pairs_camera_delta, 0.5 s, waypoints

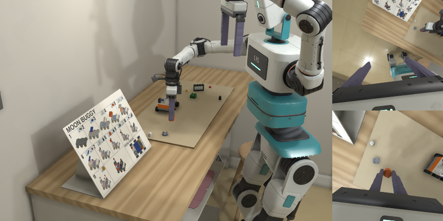R 27 27 1942, -1 91 42, 7 -42 91, 30. L 229 -226 1424, 0 91 42, -19 -41 89, 128. Base. Camera 923, 0 -91 -42

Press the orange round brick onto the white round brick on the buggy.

R: position x=-17 y=-97 z=+116 rotation rx=+0.4 ry=-5.0 rz=-2.7 grip=-6 | L: position x=+0 y=+0 z=+0 rotation rx=-0.1 ry=+0.0 rz=+0.0
